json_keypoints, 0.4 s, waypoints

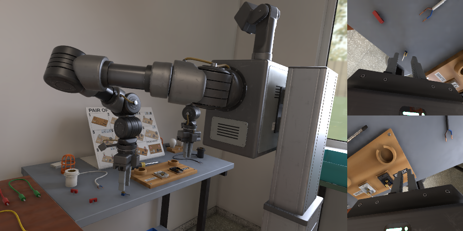R 402 -102 76, 0 0 -100, -27 -96 0, 13. L 361 295 41, 0 0 -100, 52 -85 0, 34. Base. Camera -284 787 403, 66 -74 -12, -73 -67 9
{"right": {"points": [401.1, -102.5, 195.9, 405.9, -86.4, 75.9, 397.1, -117.9, 75.8]}, "left": {"points": [361.1, 295.5, 161.3, 375.1, 272.5, 41.3, 346.8, 318.4, 41.3]}, "base": [0.0, 0.0, 0.000]}

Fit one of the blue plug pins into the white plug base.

{"right": {"points": [452.3, -243.6, 207.5, 461.5, -229.8, 87.5, 442.8, -256.8, 87.5]}, "left": {"points": [360.2, 296.1, 158.5, 374.4, 273.2, 38.5, 346.1, 319.2, 38.5]}}
